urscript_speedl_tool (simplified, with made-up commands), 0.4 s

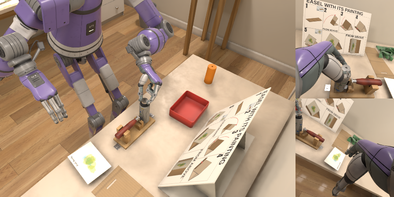R -305 594 506, 0 100 0, 72 0 -69, 96, tips 15 -12 123, 21 106 124, 4 106 125, -13 107 122. L 2 660 602, -32 71 -63, -89 0 45, 7, tips 16 -32 124, 16 -64 125, 7 -44 63, -10 -43 56. Base. Camera 803, 1 74 68, 100 -2 0

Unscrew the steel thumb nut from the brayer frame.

right: speedl(in_tool([0.000, 0.000, 0.000, 0.00, 0.00, 0.00]), a=5)
right: rq_move(0)
right: set_thumb([0.000, 0.000, 0.000])
right: set_index([0.000, 0.000, 0.000])
right: set_middle([0.000, 0.000, 0.000])
right: set_ring([0.000, 0.000, 0.000])
left: speedl(in_tool([0.002, 0.000, 0.000, 0.02, -0.43, 0.01]), a=5)
left: rq_move(255)
left: set_thumb([-0.003, 0.037, 0.025])
left: set_index([-0.008, -0.035, 0.026])
left: set_middle([0.000, -0.002, -0.002])
left: set_ring([0.000, 0.000, 0.000])
set_base([0.000, 0.000, 0.000])
